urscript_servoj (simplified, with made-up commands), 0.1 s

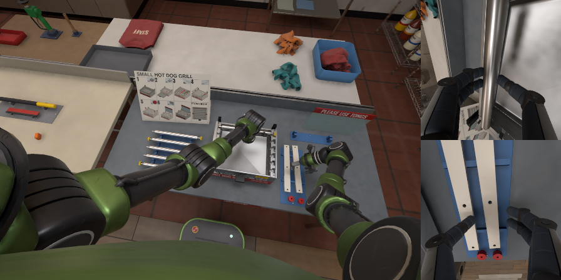R joints 30 23 46 33 -93 52, 503 -397 59, 0 0 -100, 5 -100 0, 53, tips 0 -36 145, 12 35 147, -12 35 147. L joints -34 34 42 1 -76 33, 638 -92 141, 63 0 -78, -78 0 -63, 19, tips 0 18 145, 12 -18 146, -12 -18 146. Torso joints 829. Base. Camera 99 8 1015, 46 8 -89, 17 -99 0
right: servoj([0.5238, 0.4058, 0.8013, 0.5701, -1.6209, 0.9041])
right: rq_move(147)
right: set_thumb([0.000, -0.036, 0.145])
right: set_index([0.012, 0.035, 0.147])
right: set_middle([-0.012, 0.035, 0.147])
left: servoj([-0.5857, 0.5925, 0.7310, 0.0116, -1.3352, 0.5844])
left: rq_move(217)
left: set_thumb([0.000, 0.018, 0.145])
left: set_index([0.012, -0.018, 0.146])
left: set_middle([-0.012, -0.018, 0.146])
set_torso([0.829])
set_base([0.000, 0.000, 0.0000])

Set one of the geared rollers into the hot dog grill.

right: set_middle([-0.012, 0.035, 0.146])
left: servoj([-0.5848, 0.6289, 0.6160, 0.0133, -1.2558, 0.5815])
left: rq_move(247)
left: set_thumb([0.000, -0.003, 0.136])
left: set_index([0.012, -0.001, 0.140])
left: set_middle([-0.012, -0.002, 0.140])
set_base([0.000, 0.000, 0.0001])
